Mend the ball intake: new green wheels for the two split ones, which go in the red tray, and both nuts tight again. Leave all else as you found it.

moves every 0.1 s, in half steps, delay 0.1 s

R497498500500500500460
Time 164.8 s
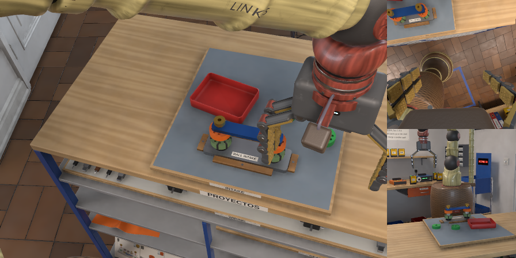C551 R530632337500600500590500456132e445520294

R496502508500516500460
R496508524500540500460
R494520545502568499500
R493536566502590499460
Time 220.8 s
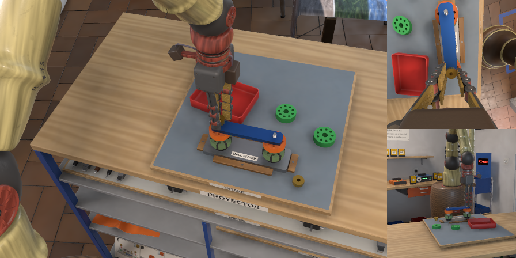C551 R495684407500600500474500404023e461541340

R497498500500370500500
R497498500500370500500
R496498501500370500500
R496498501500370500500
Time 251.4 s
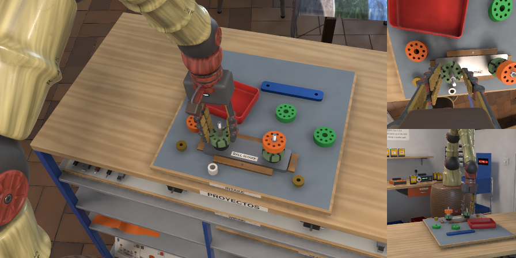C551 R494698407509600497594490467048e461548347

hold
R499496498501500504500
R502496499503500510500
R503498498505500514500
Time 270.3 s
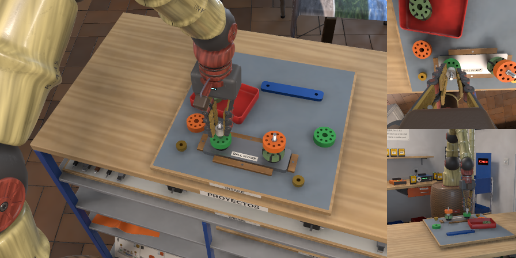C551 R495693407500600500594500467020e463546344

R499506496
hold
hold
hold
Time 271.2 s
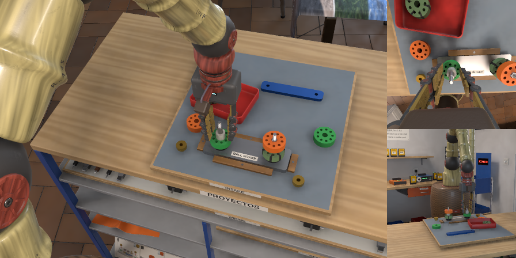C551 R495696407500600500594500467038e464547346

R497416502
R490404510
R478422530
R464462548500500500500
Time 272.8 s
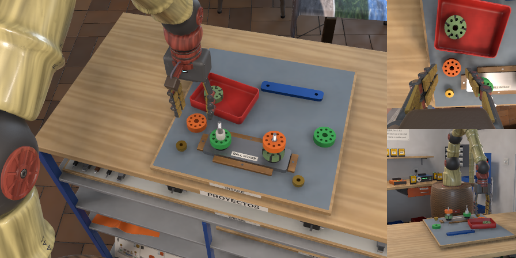C551 R480697426500600500594500467065e457552356

R502546496
R502538499501500502477
R500520497
R499506496
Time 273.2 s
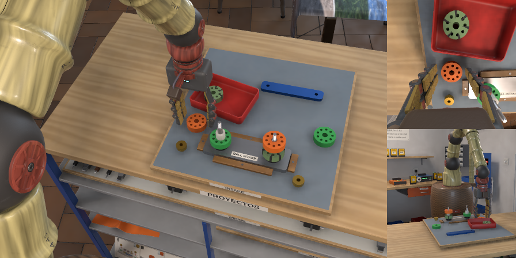C551 R480705426500600500594500467065e459557360

R500498497
hold
hold
hold
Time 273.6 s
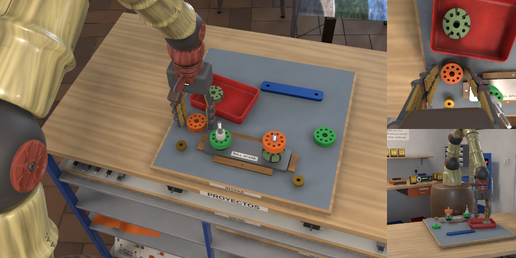C551 R480707426500600500594500467057e459558360

hold
hold
R500484497500500500492
R502470496
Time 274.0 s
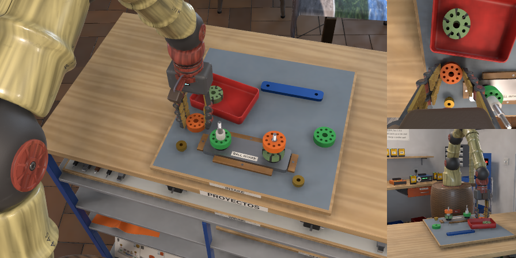C551 R480707426500600500594500467048e459558360

R505442494
R507422487
R517406477
R528408461
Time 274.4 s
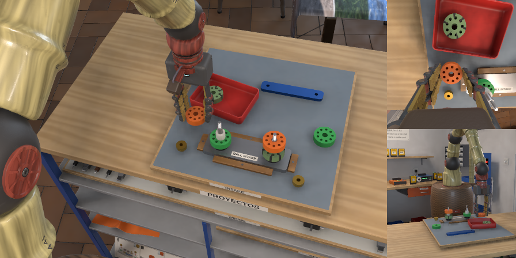C551 R481697425500600500594500467048e458552355

R541420448
R548436441
R548460438
R541480445499500498500
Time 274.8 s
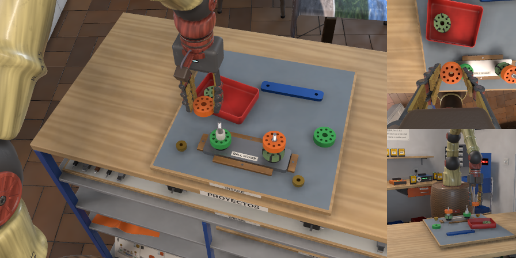C551 R488681416499600501594501467048e458542343

R529498460
R518506474
R510506487
R504500495
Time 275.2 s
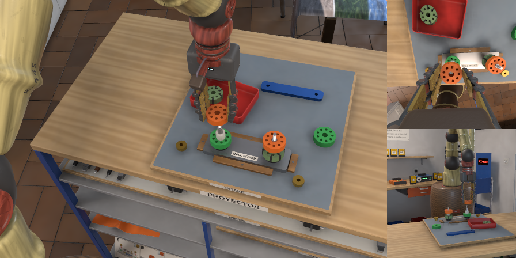C551 R494680408500600500594500467048e460540338

hold
hold
hold
R502514499
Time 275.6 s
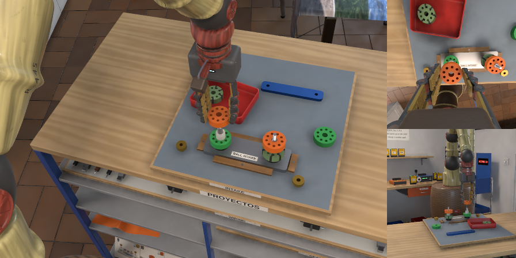C551 R495680407500600500594500467048e460540338

R502532499
R500540497
R500532497
R500516497
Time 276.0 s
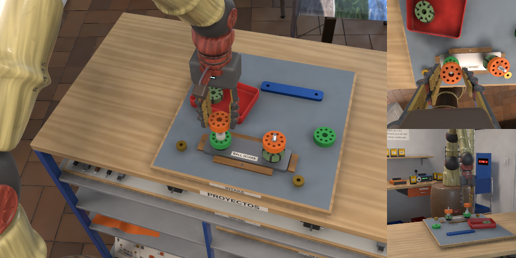C551 R495686407500600500594500467048e461543341

R499504496
hold
hold
R502510499
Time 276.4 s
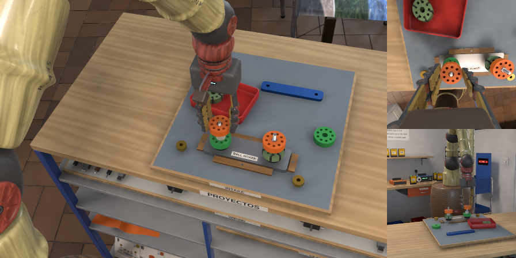C551 R495688407500600500594500467048e462544342

R502520499500500500517
R500520497
R500506497
hold
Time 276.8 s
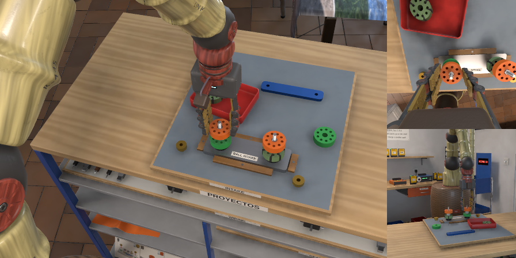C551 R495692407500600500594500467048e463545344

hold
R500498497
hold
hold
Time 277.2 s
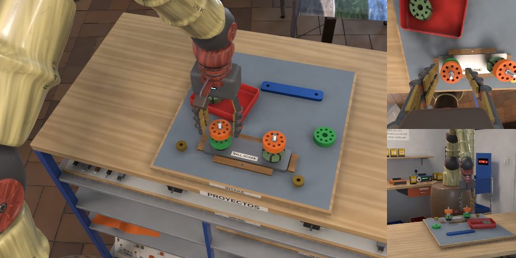C551 R495692407500600500594500467065e463545343

hold
hold
R500474497
R504452495
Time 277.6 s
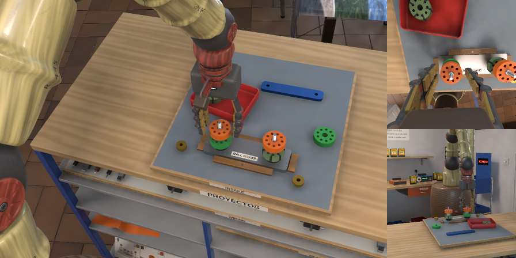C551 R495692407500600500594500467065e463545344

R521434491
R541436481
R569450472
R589472464
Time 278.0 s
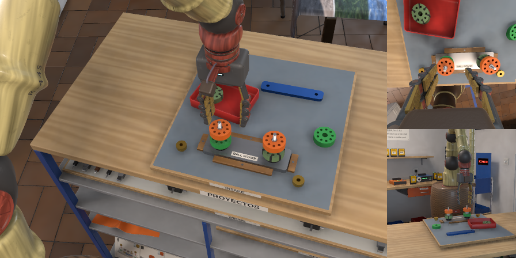C551 R500680405500600501594500467065e462541338

R598494463
R595512462
R574532468
R550548477
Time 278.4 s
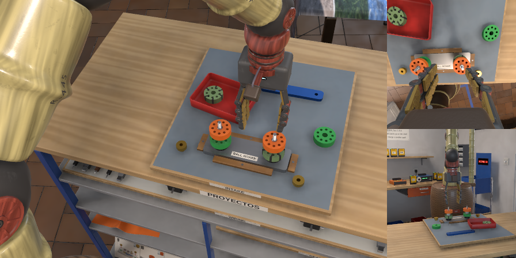C551 R519680399499600500594501467065e470542335

R524550489
R508542494
R499526498
R496518498499500498477
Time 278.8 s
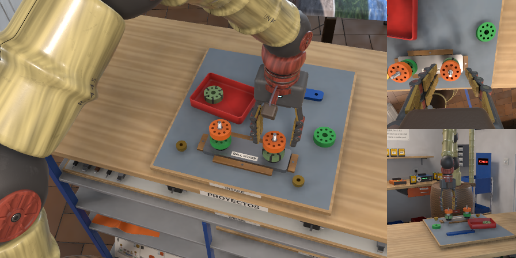C551 R525690397499600500594501467065e476547338

R497508500
R497504500
hold
hold
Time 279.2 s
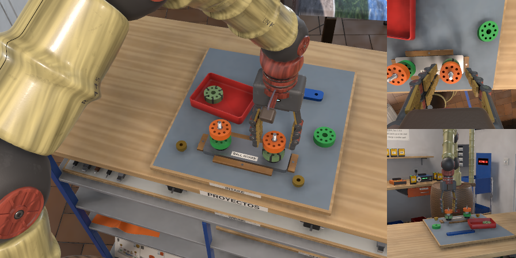C551 R524692397500600499594500467062e477548340

hold
hold
hold
hold
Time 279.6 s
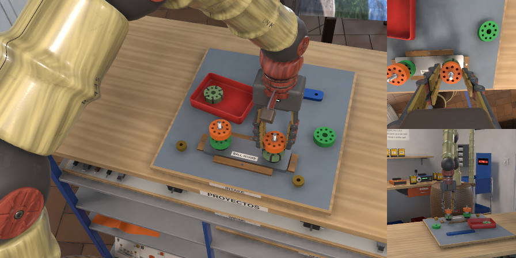C551 R524692397500600499594500467048e477548340

R500496497502500499492
R500494497
R499480498
R499462498
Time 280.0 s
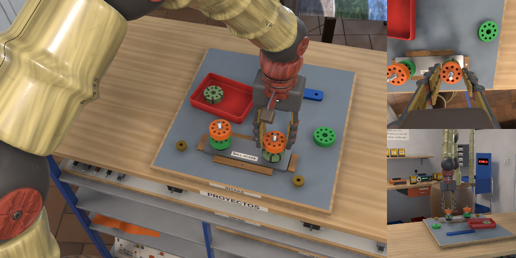C551 R524692397500600500594500467048e477548339

R499442498
R500434500
R506448524
R511474550
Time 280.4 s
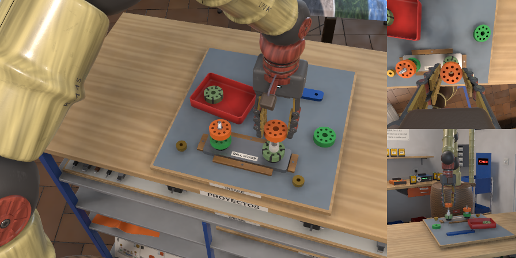C551 R524680397501600501594499467048e474543336

R516514576
R519542587
R516572573501500502500
R511584554
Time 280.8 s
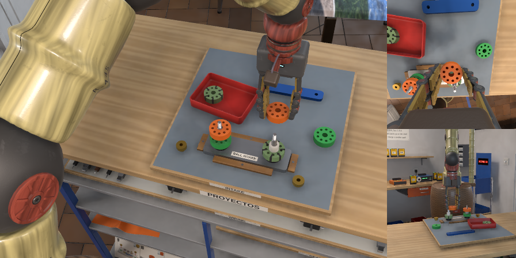C551 R528685413500600499594500467048e477550345

R505586529
R501574512
R501558502
R499540498502500499517
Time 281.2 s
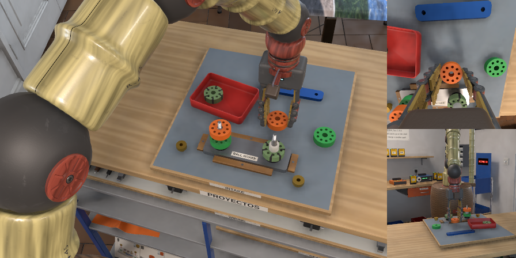C551 R529702419499600500594500467048e483562355

R499522498
R499508498
hold
hold
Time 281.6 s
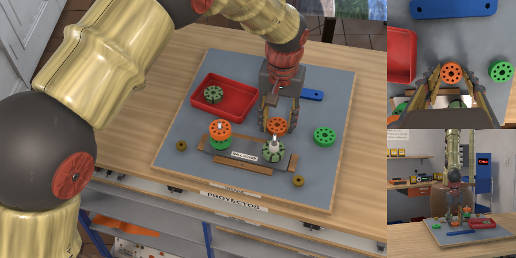C551 R529707419500600500594500467053e484565357

hold
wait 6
R496496498
hold
hold
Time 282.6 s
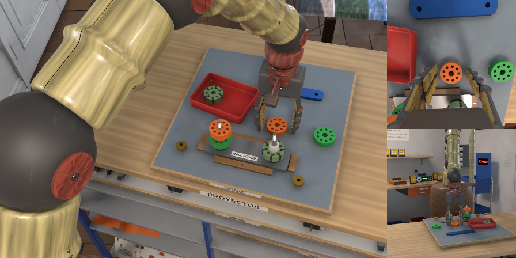C551 R529707419500600500594500467065e484565357

hold
R500476497
R501452494500500500473
R496422475
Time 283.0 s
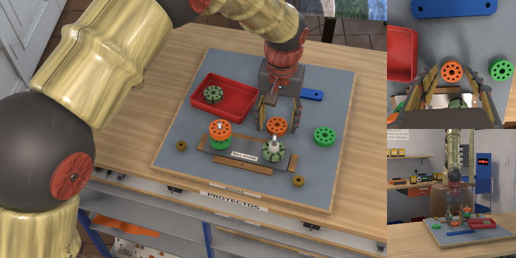C551 R529704419500600500594500467065e484564356

R487410450
R481408426
R478420413
R482444418
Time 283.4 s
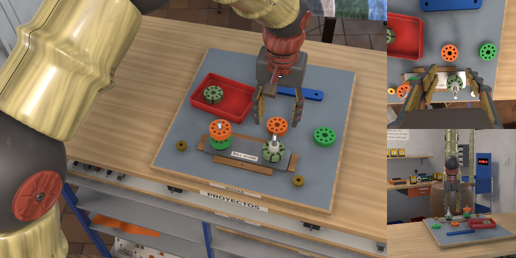C551 R526687408500600501594500467065e478552346

R484470434
R491508462
R496538485
R499556496
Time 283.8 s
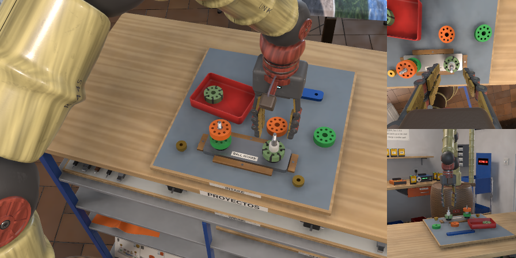C551 R524684397500600500594500467050e474544336

R499554498
R498540497
R498526497502500499477
R498512497
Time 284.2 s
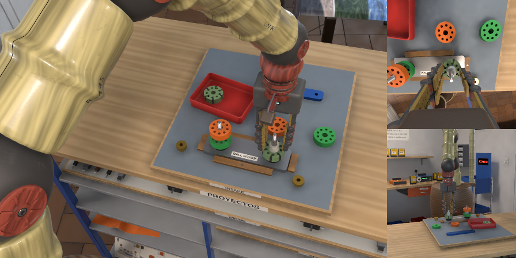C551 R524694397499600500594500467038e478549340

R499506498
hold
hold
hold
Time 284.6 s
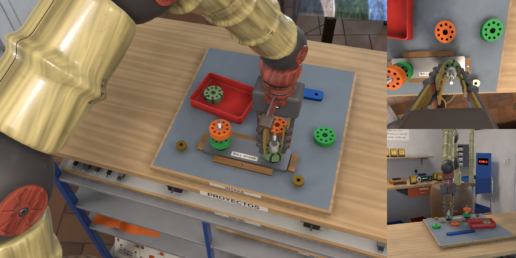C551 R524696397500600500594500467028e478550341

hold
hold
hold
R499484498500500500493
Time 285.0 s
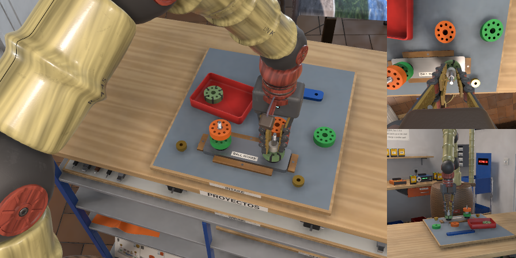C551 R524696397500600500594500467020e478550341

R499470498500500500504
R499450498
R498438497
R499432498
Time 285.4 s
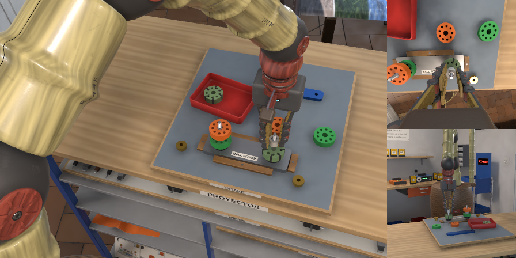C551 R524690397500600500594500467020e477548339

R504440495
R526462488
R553488477
R578518470
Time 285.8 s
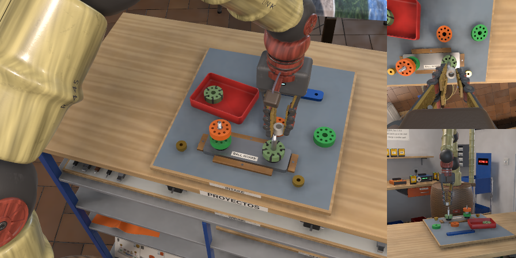C551 R527680396500600500594500467020e474543335

R592540465
R586564464
R571578468
R544582479
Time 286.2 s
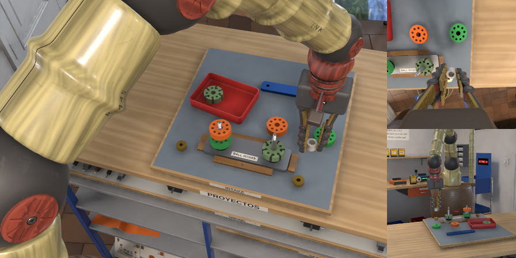C551 R545690390498600500594502467020e486550336

R523576487
R506560495
R499542498500500497518
R497520500
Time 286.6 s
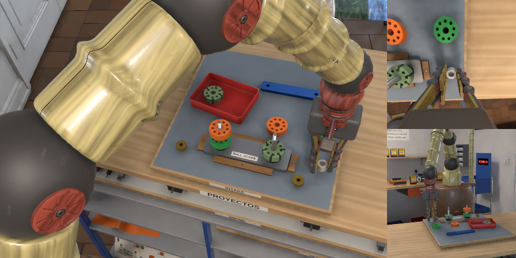C551 R550704388499600500594501467020e494559339

R496508498
hold
hold
hold
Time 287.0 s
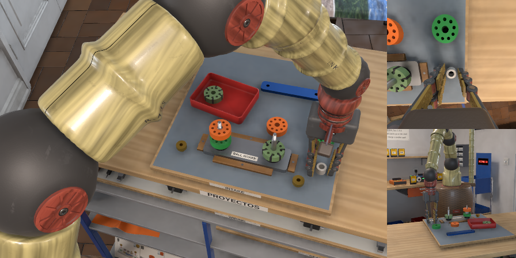C551 R550707387500600500594500467033e495561340

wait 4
R497496500
R496496501
hold
hold
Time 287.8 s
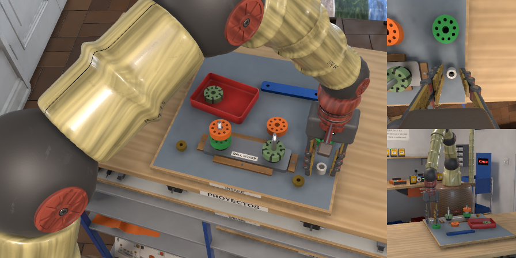C551 R549707388500600500594500467038e495561340

hold
R499472498
R497446500500500500527
R492414503
R482400503
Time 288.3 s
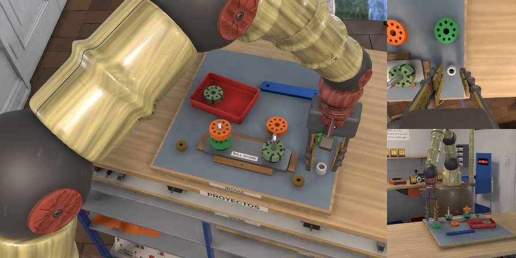C551 R549700388500600500594500467038e493558339

R472390509
R457394513
R441402522
R430420527
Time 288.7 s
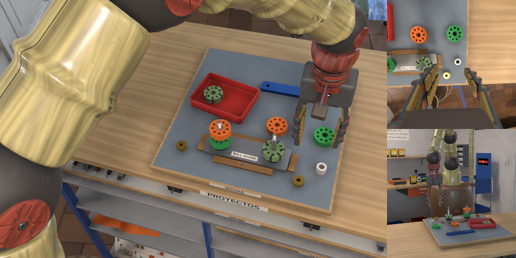C551 R543679390500600500594500467064e484547333

R422460530
R424504529
R439554522
R459586516
